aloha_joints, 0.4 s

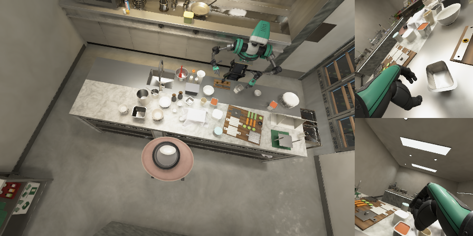R joints -12 58 27 105 119 -28 -36, 517 -398 318, 68 48 -55, 63 1 78, 0, tips 21 44 80, 18 48 125, 6 43 75, -10 40 66, -22 39 60. L joints 65 44 -67 113 53 -70 37, 478 66 165, 0 0 -100, -88 48 0, 41, tips 15 -19 124, 23 -75 125, 7 -75 125, -10 -40 66, -21 -39 60. Torso joints 400. Base. Camera 1894 -770 1925, -37 -3 -93, -20 98 5
[1.139, 0.776, -1.177, 1.976, 0.929, -1.228, 0.645, 0.43, 0.015, -0.019, 0.124, 0.023, -0.075, 0.125, 0.007, -0.075, 0.125, -0.010, -0.040, 0.066, -0.021, -0.039, 0.060, -0.203, 1.017, 0.470, 1.833, 2.075, -0.496, -0.624, 0.00, 0.021, 0.044, 0.080, 0.018, 0.048, 0.125, 0.006, 0.043, 0.075, -0.010, 0.040, 0.066, -0.022, 0.039, 0.060, 0.400, 0.000, 0.000, 0.000]

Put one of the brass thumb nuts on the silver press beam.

[1.139, 0.778, -1.177, 1.984, 0.926, -1.231, 0.650, 0.44, 0.015, -0.018, 0.124, 0.023, -0.075, 0.125, 0.007, -0.075, 0.125, -0.010, -0.040, 0.065, -0.021, -0.039, 0.060, -0.213, 1.012, 0.482, 1.839, 2.075, -0.500, -0.623, 0.00, 0.021, 0.044, 0.080, 0.017, 0.047, 0.125, 0.007, 0.044, 0.074, -0.010, 0.040, 0.067, -0.022, 0.039, 0.060, 0.400, -0.003, 0.000, -0.029]
